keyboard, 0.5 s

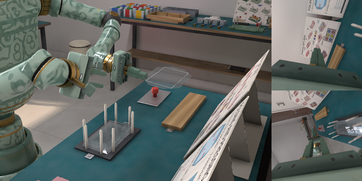R -94 333 823, 53 40 75, -24 92 -32, 23. L 35 402 1034, 85 12 -51, -11 99 5, 0. Base. Camera 583, 1 41 91, 100 -2 0

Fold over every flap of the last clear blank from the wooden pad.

R> d34 r33 w26 k4 e7 j3 L> a81 r33 s53 e12 l1
